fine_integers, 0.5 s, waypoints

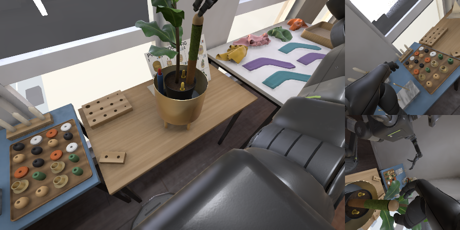R 390 -395 547, 49 22 -84, -33 94 5, 46, tips 15 16 124, 23 78 125, 6 77 126, -10 41 61, -22 40 56. L 371 403 339, 0 0 -100, -97 26 0, 96, tips 15 31 112, 21 -124 112, 4 -125 113, -13 -125 110, -29 -121 89. Base. Head -36 52. Camera 63 -44 680, 48 -36 -80, -59 -81 1
38978,-39459,54658,-4104,25550,1897,4580,1471,1623,12433,2327,7755,12541,559,7652,12563,-1000,4113,6056,-2206,4042,5573,37143,40266,33896,19132,-24857,0,9600,1451,3080,11241,2126,-12402,11196,436,-12463,11331,-1267,-12507,10992,-2935,-12064,8871,0,0,0,-6290,9035

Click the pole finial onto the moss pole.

31350,-45432,48236,-3068,25010,1474,4677,1505,1577,12433,2318,7766,12537,583,7680,12557,-1000,4013,6556,-2167,3961,5947,37067,40175,33955,19128,-24853,-4,9600,1454,3088,11238,2120,-12430,11116,439,-12464,11326,-1264,-12509,10987,-2916,-12104,8836,3,9,1,-6274,9035
